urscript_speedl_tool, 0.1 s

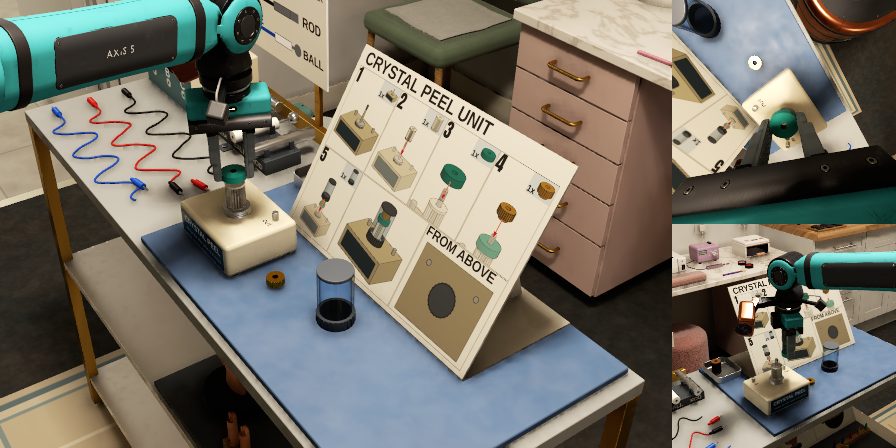R -146 658 1062, 0 100 -1, -98 0 -20, 33. Camera 820, 0 58 82, 100 0 0

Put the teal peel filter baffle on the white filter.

speedl(in_tool([-0.050, -0.004, 0.034, 0.00, 0.00, 0.00]), a=5)
rq_move(201)
